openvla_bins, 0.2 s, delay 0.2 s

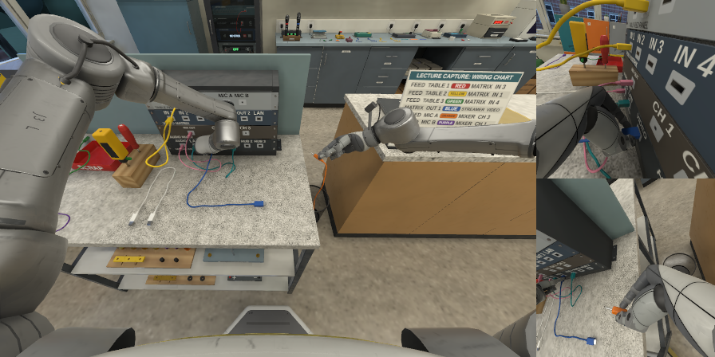R 184 -79 625, -85 51 12, 1 -21 98, 2, tips 16 35 135, 18 58 135, 7 48 67, -11 47 60. L -242 -134 769, -2 4 100, 100 -8 2, 7, tips 15 -32 134, 17 -61 135, 7 -49 67, -11 -46 60. Base. Head 0 48. Camera 1410, 0 -67 -74

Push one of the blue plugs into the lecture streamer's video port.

128 128 128 128 128 128 0 128 128 128 128 128 128 128 128 128 128 128 128 128 128 128 128 128 128 0 128 128 128 128 128 128 128 128 128 128 128 128 128 128 128 128 128
